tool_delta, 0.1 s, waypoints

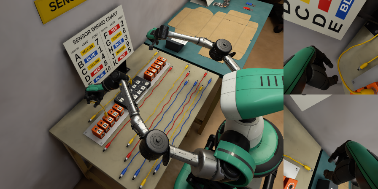R 96 801 1088, 28 86 42, -76 -7 65, 10, tips 15 29 124, 15 65 125, 6 43 74, -10 40 66, -21 39 59. L -234 803 587, -32 84 -43, 87 9 -48, 11, tips 15 -28 125, 15 -65 126, 7 -43 74, -10 -40 66, -21 -39 59. Base. Camera 1805, 1 78 63, 100 -2 0

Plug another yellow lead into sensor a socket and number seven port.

R503511587499487489501t500500500i499500500m500500500r500500499l500500500 L545490563500489508499t500501500i500500500m500500500r500500499l500500500 B500500500
